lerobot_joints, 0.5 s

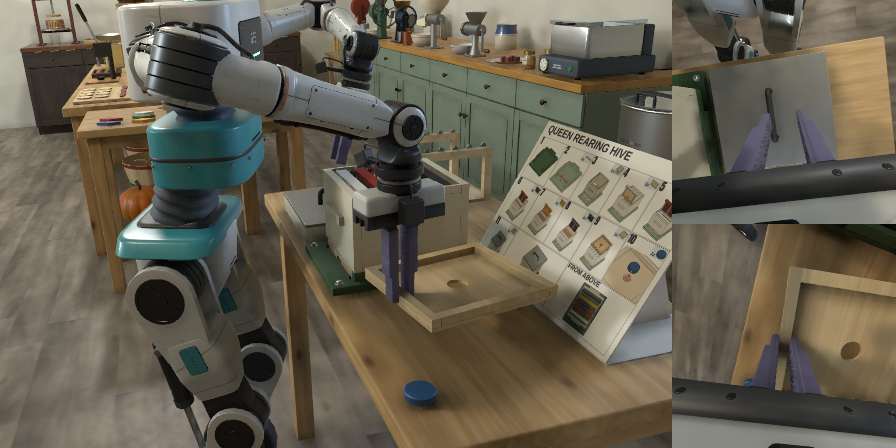R joints 104 68 -122 105 -90 70 -84, 423 -376 87, 0 0 -100, 87 49 0, 15. L joints 106 58 -114 129 -74 77 -95, 286 205 148, -24 -9 -97, -34 94 0, 38. Torso joints 381. Base. Camera 413 -1253 529, -9 93 -35, 100 8 -4
{"right_j1.pos": 103.8, "right_j2.pos": 68.2, "right_j3.pos": -121.7, "right_j4.pos": 105.0, "right_j5.pos": -90.2, "right_j6.pos": 70.4, "right_j7.pos": -83.9, "right_grip.pos": 12, "left_j1.pos": 106.2, "left_j2.pos": 57.8, "left_j3.pos": -114.2, "left_j4.pos": 128.6, "left_j5.pos": -74.2, "left_j6.pos": 77.2, "left_j7.pos": -94.7, "left_grip.pos": 30, "t1.pos": 380.7, "forward.pos": 0.0, "left.pos": 0.0, "turn_left.pos": 0.0}

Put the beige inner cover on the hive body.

{"right_j1.pos": 115.5, "right_j2.pos": 66.8, "right_j3.pos": -114.9, "right_j4.pos": 111.1, "right_j5.pos": -81.4, "right_j6.pos": 85.0, "right_j7.pos": -74.4, "right_grip.pos": 0, "left_j1.pos": 106.2, "left_j2.pos": 57.9, "left_j3.pos": -114.3, "left_j4.pos": 128.6, "left_j5.pos": -74.2, "left_j6.pos": 77.1, "left_j7.pos": -94.6, "left_grip.pos": 30, "t1.pos": 381.0, "forward.pos": -0.2, "left.pos": 0.0, "turn_left.pos": 0.0}
